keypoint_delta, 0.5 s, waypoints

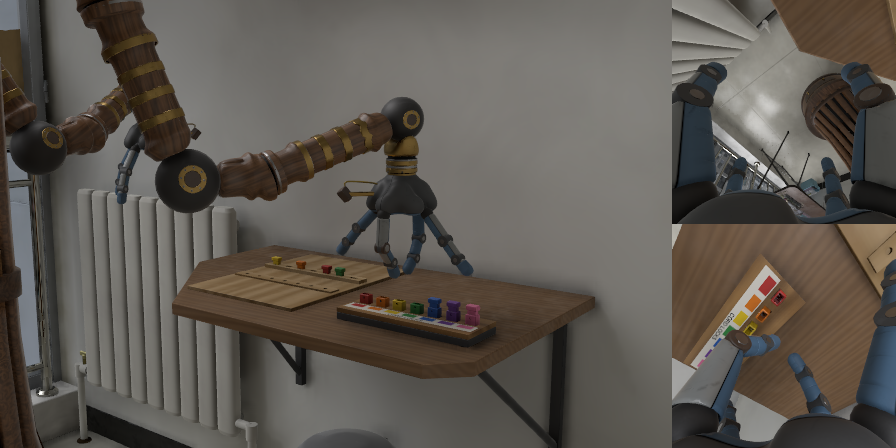R 125 341 1510, 1 100 0, 63 -1 77, 23, tips 0 -21 179, 146 0 158, 0 22 179, -144 0 160. L -455 257 1986, 0 100 0, 88 0 -48, 195, tips 0 110 179, 110 0 179, 0 -110 179, -110 0 179. Camera 432, 0 17 99, 100 0 0

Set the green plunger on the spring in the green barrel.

R417501680499500501498501501t500500500i500500500m500500500r497500497 L500500500
